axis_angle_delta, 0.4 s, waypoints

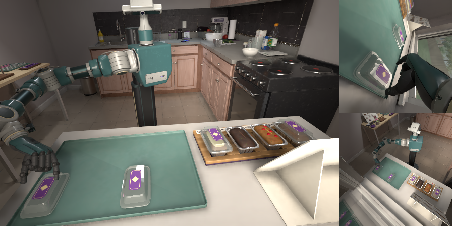R 445 -563 78, 52 -21 -83, 39 92 2, 58, tips 15 -3 125, 15 97 125, 6 43 74, -10 40 66, -22 39 59. Base. Camera 989 -369 516, -78 40 -49, 48 88 -4

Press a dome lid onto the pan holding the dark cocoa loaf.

position: 0.0 0.0 -0.7; rotation: -0.80 -0.16 -0.58 0.1; gripper: 5.8; thumb: 0.0 0.0 0.0; index: 0.0 0.0 0.0; middle: 0.0 0.0 0.0; ring: 0.0 0.1 -0.1; little: 0.0 0.0 0.0
base: 0.0 0.0 0.0
